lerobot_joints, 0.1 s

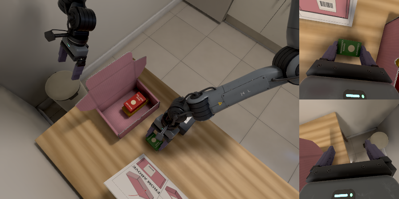R joints -2 48 -32 121 -16 -76 -91, 428 -295 971, 53 -25 -81, -42 -91 0, 94. L joints 33 32 -77 79 -17 -38 -106, 502 124 805, 47 -17 -87, -34 -94 0, 67. Torso joints 584. Base. Camera 658 149 1595, -37 -15 -92, -44 90 3
{"right_j1.pos": -2.0, "right_j2.pos": 48.2, "right_j3.pos": -32.3, "right_j4.pos": 120.8, "right_j5.pos": -15.8, "right_j6.pos": -75.8, "right_j7.pos": -90.7, "right_grip.pos": 100, "left_j1.pos": 33.3, "left_j2.pos": 31.5, "left_j3.pos": -77.0, "left_j4.pos": 78.7, "left_j5.pos": -17.0, "left_j6.pos": -37.8, "left_j7.pos": -106.0, "left_grip.pos": 72, "t1.pos": 584.3, "forward.pos": 0.0, "left.pos": 0.0, "turn_left.pos": 0.0}

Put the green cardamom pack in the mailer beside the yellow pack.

{"right_j1.pos": -1.9, "right_j2.pos": 48.2, "right_j3.pos": -32.5, "right_j4.pos": 120.7, "right_j5.pos": -15.7, "right_j6.pos": -75.8, "right_j7.pos": -90.6, "right_grip.pos": 100, "left_j1.pos": 33.5, "left_j2.pos": 32.9, "left_j3.pos": -76.3, "left_j4.pos": 81.5, "left_j5.pos": -18.5, "left_j6.pos": -39.1, "left_j7.pos": -105.1, "left_grip.pos": 61, "t1.pos": 584.4, "forward.pos": 0.0, "left.pos": 0.2, "turn_left.pos": 0.0}
